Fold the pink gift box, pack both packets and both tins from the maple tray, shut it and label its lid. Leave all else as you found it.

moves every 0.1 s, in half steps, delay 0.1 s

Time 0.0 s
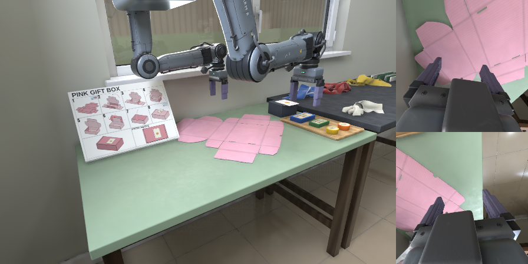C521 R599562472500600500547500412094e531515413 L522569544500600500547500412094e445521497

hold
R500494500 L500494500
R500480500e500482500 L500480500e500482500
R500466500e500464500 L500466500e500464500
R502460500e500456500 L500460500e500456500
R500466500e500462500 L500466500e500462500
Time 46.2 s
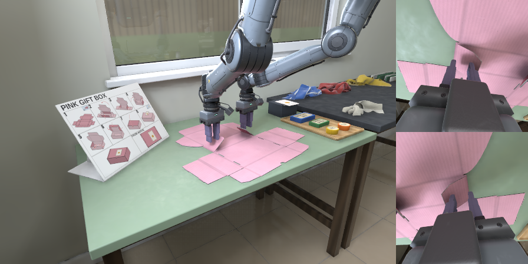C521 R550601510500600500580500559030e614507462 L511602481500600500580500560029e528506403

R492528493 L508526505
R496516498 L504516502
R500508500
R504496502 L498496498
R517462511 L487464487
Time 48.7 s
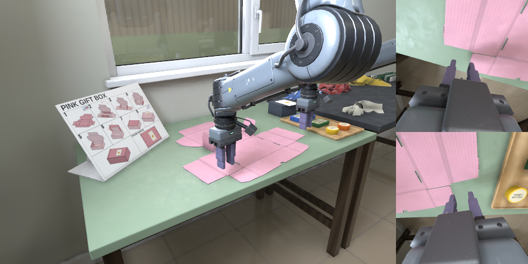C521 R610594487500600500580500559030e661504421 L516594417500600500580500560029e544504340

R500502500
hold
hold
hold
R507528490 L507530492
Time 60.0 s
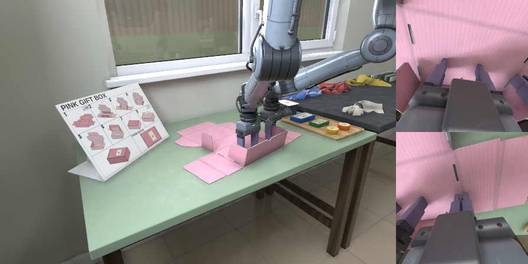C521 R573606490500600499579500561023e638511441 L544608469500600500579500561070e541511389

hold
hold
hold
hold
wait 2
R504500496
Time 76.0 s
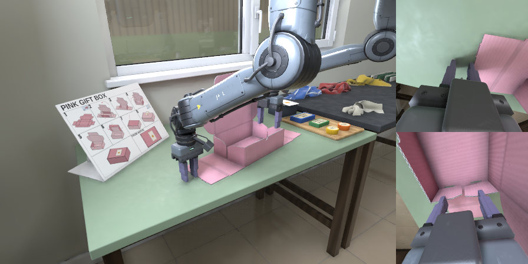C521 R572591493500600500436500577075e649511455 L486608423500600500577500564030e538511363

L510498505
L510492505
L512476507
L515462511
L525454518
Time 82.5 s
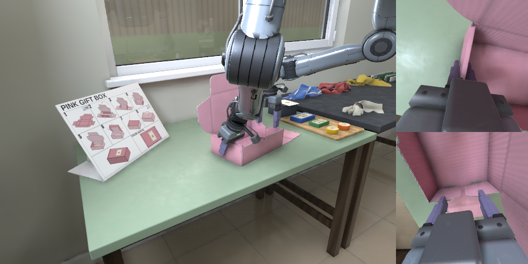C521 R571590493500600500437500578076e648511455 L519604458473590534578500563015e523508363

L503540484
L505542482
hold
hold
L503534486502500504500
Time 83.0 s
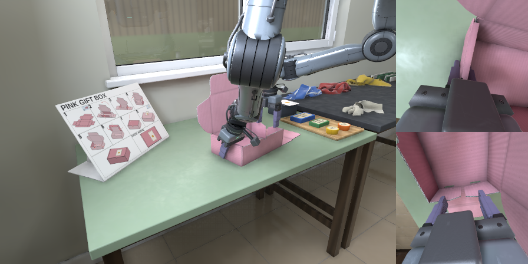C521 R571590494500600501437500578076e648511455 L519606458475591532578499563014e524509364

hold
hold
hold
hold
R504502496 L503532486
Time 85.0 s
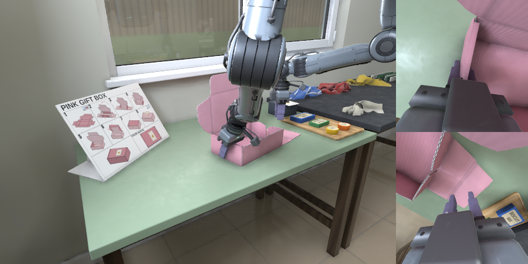C521 R589589509500600500510500599030e649511446 L519606458475591532578500563014e524509364

R533510520500536500500
R533510522500536500500
R531508522502536500500
R531506522502536500500
R533508522500536498500
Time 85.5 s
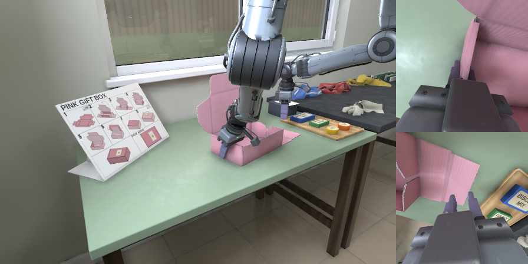C521 R598591516500600500547500588030e647511444 L519606458475591532578500563014e524509364

R532508524500536498500
R533508522500536500500
R531508522500536500500
R529508520500534500500
R519504513500520500500
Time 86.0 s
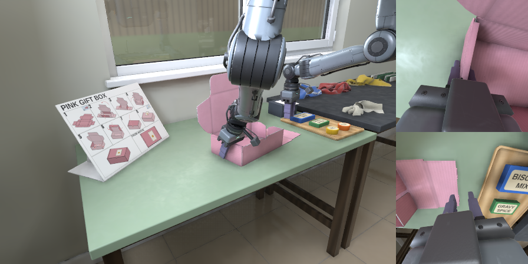C521 R606593523500600500574500567030e644511445 L519606458475591532578500563014e524509364

hold
hold
hold
R504532500500504500500
R506562502500506500500
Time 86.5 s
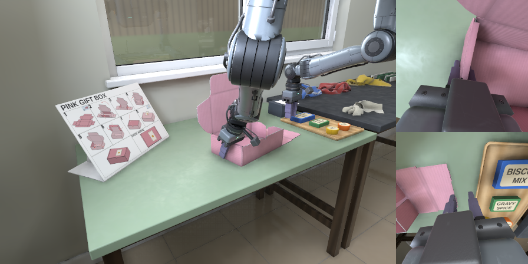C521 R608596524500600500578500562030e643511446 L519606458475591532578500563014e524509364

R506566502
R504554500
R502538496
R498524494
R491510489
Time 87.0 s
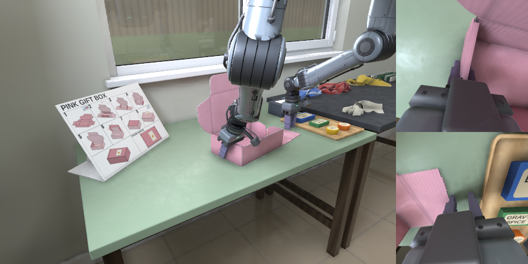C521 R608609524500600500579500561030e641512451 L519606458475591532578500563014e524509364

R483502485
R487502487
R493498491
R493490491
R495482490
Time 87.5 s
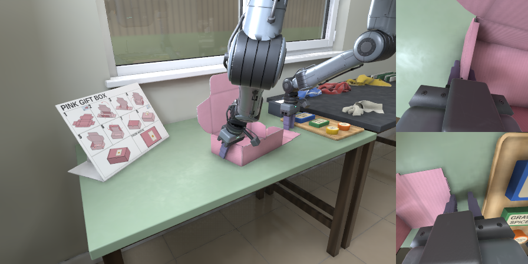C521 R607608523501600500579499561029e641512450 L519606458475591531578500563014e524509364

R495488490
hold
hold
R493478489
R487456485
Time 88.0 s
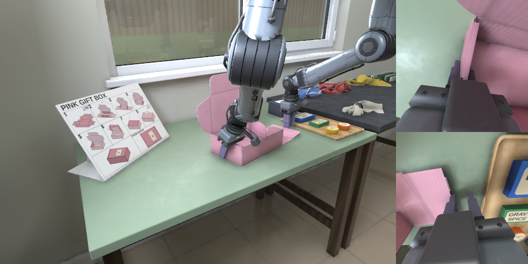C521 R606606523501600500579499561029e641512449 L519606458475591531578500563014e524509364

R479448479
R479456479
R502484496
R525516514
R527544516
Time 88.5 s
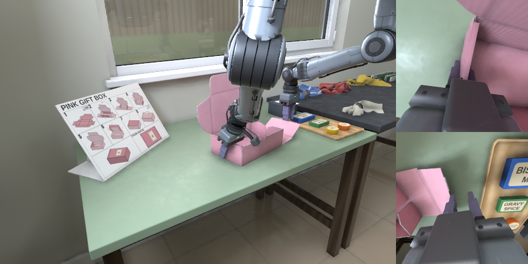C521 R606598523500600500579500561030e643512446 L519606458475592531578500563014e524509364

R516560507
R504552500500502500500
R498536496
R493518491
R491506487
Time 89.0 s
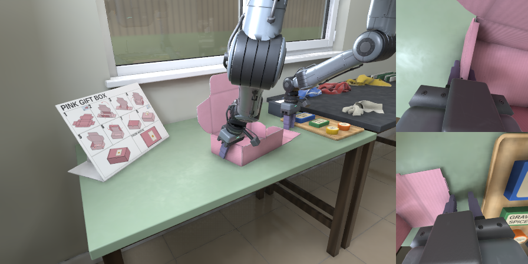C521 R607609523500600500580500560030e641512451 L519606458475592531578500563014e524509364

R493500489
R493494489
R489476487
R485460483
R477456478
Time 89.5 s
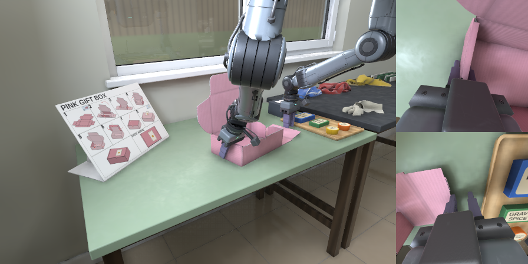C521 R606604523501600501580499560028e642512448 L519606458475592531578500563014e524509364

R472456472
R464460468
R462470465498500502536
R466488468
R472508472
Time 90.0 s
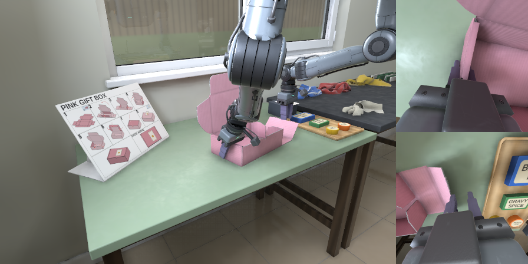C521 R599594517501600500580499561029e644511444 L519606458475592531578500563014e524509364

R481530481
R491544487
R493552489498500504500
R493558487496500506500
R496530496
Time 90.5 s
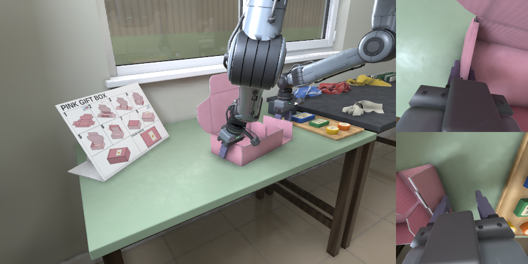C521 R595605514498600498580503560064e639512445 L519606458475592531577500563014e524509364

hold
R500502496
hold
hold
Re510502507
Re525502516
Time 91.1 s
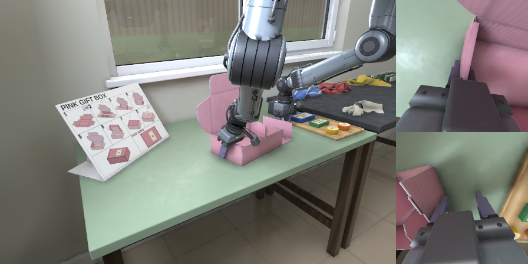C521 R595606514497600498580503560063e639512446 L519606458475592531577500563014e524509364

Re534500524
Re534500528
Re532498532
Re530498536
Re527496540
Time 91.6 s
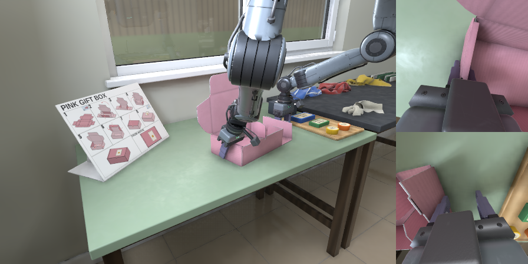C521 R595606514498600498580503561063e649511454 L519606458475592531578500563014e524509364

R500500496498500500500e525494542
R500500496496500504500e514494531
R500498496493500508500
R494488494491500511500
R491474489489500513500
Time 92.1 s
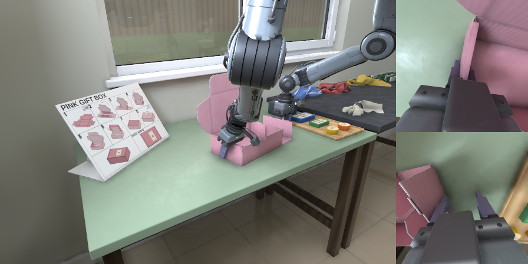C521 R595605514493600494579509560063e651510459 L519606458475592531578500563014e524509364

R485466485489500515500
R479466481489500515500
R476466476489500513500
R472468474489500513500
R464472470491500511500
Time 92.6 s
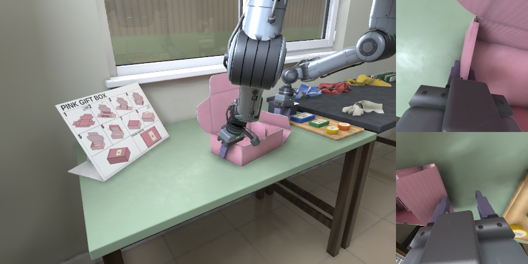C521 R590595510480597484577525559063e643511453 L519606458475592531578500563014e524509364

R458474465491500511500e467502484
R453476461491500509500
R449480458496500506500
R447488456498500504500
R453498461
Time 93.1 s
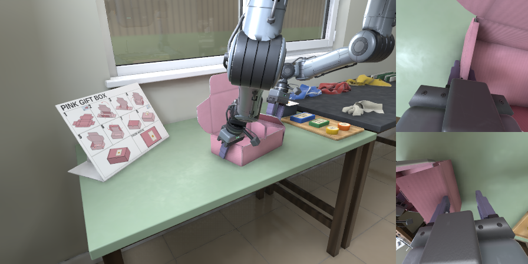C521 R576589500473594479574534558064e635512447 L519606458475592531578500563014e524509364

R458506465
R460512465
R462516465
R468514470
R479514481502500498500
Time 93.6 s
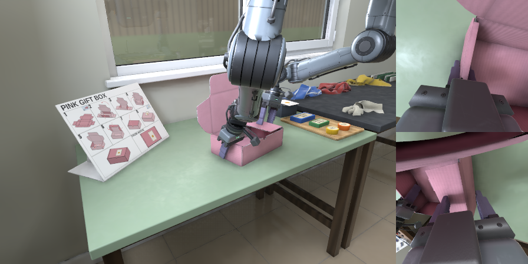C521 R565591491473594479574534557064e635511445 L519606458475592531578500563014e524509364

R491516489504502494492
R500522496507502488500
R502530498511500485479
R504532500513500487500
R508526505517500491500
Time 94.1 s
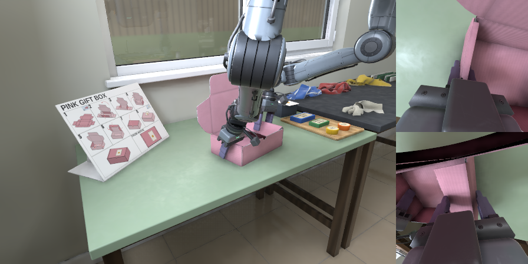C521 R565597491483598487578521559054e641512450 L519606458475592531578500563014e524509364

R502520504518502495500
R496520502518502497490
R501518508518502499480
R499514510518500501500
R497510512520500503500
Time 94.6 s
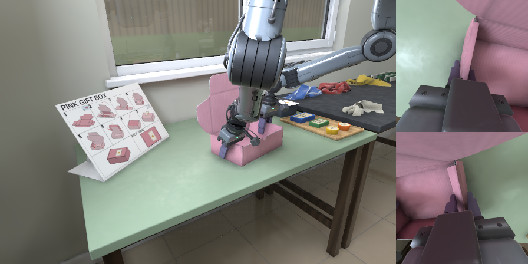C521 R567600494488599505579506561028e649511458 L519606457475592531577500563014e524509364

R503512516522502501490
R503514520524504508500
R497516520527502518490
R495518520527502520489
R495520514525502518500
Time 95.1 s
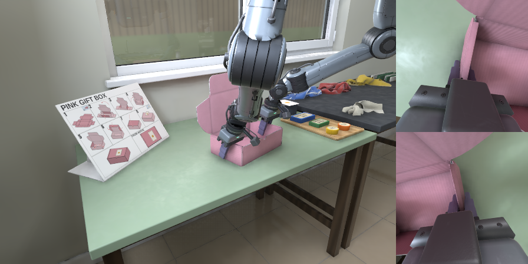C521 R566602497479594526579501561015e656509465 L518606457475592531577500564014e524509364

R497522512517500511500
R499524508
R504528504
R508534501
R512538497
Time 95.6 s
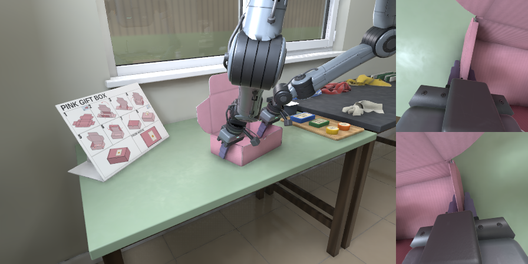C521 R566605499474591533579500562015e657509466 L518606457475592531577500564014e524509364

R517540493
R517540491
R517538493
hold
hold
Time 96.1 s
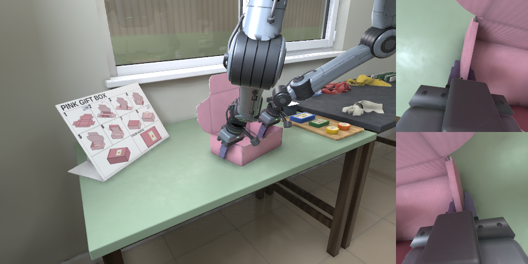C521 R566606498475592531579501561014e656509465 L518606457475592531577500564014e524509364

R504502494500500500500 L504502494500500500500
hold
L502502498
hold
hold
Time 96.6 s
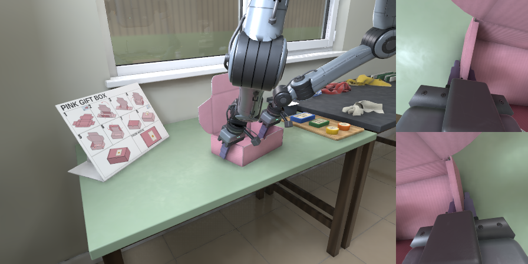C521 R567606498476592530579501561014e656509465 L519606457475592530577500564014e524509363

R500500500500500500500 L500500500500500500500
hold
hold
hold
R500500500500500500524 L500500500500500500524
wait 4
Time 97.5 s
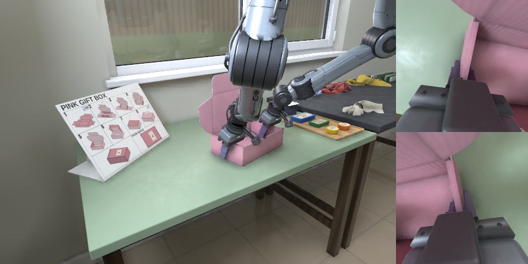C521 R567606497475592530579501562023e656509465 L519606457476592530577500564020e524509363

hold
hold
hold
R500496500502502500500 L498496502502500502500
R502472500500502500500 L494470506502502502500
R504446496494500496500 L494442506494504496500
